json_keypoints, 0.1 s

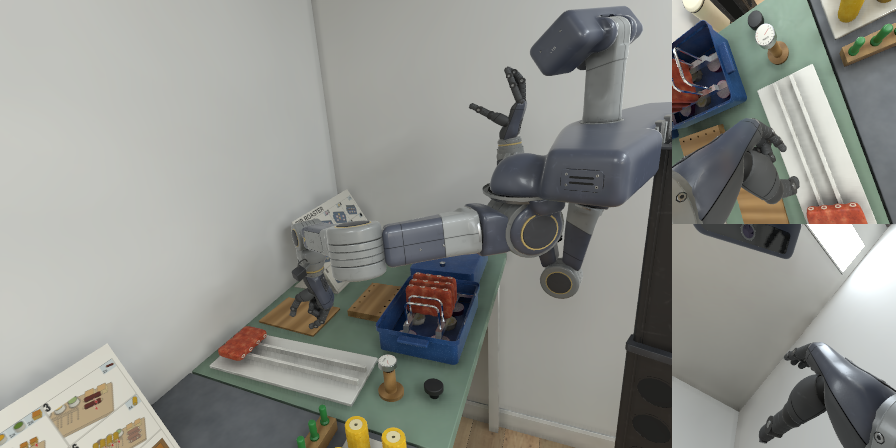R 334 -154 630, 66 14 74, -69 -27 67, 96, tips 15 -12 123, 21 106 124, 4 106 125, -13 107 122, -28 104 102. L 552 399 142, 55 37 -75, 58 49 66, 26, tips 15 -18 124, 15 -75 126, 6 -43 74, -10 -40 66, -21 -39 60. Base. Camera -214 872 694, 73 -60 -33, -66 -74 -13
{"right": {"points": [254.7, -170.2, 541.3, 374.1, -138.5, 591.3, 293.5, -169.4, 668.8], "thumb": [15.0, -12.1, 123.1], "index": [21.1, 105.7, 124.2], "middle": [4.0, 106.4, 125.3], "ring": [-12.5, 106.7, 121.6], "little": [-28.1, 104.4, 102.2]}, "left": {"points": [486.6, 355.3, 232.2, 565.5, 410.4, 157.0, 539.1, 388.0, 126.8], "thumb": [14.9, -18.4, 124.2], "index": [15.1, -75.3, 125.7], "middle": [6.1, -43.4, 74.3], "ring": [-9.9, -39.9, 65.8], "little": [-21.5, -39.4, 59.9]}, "base": [0.0, 0.0, 0.000]}

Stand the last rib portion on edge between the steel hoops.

{"right": {"points": [255.0, -170.0, 541.7, 374.5, -138.4, 591.6, 293.9, -169.3, 669.2], "thumb": [14.9, -12.0, 123.1], "index": [21.1, 105.6, 124.3], "ring": [-12.6, 106.7, 121.6]}, "left": {"points": [491.7, 390.3, 219.4, 582.3, 438.9, 153.4, 555.7, 422.2, 120.3], "thumb": [15.1, -18.7, 124.1], "index": [15.0, -75.4, 125.7], "middle": [6.0, -43.5, 74.4], "ring": [-10.0, -39.9, 65.9], "little": [-21.3, -39.4, 59.9]}, "base": [-0.1, 0.1, 0.000]}
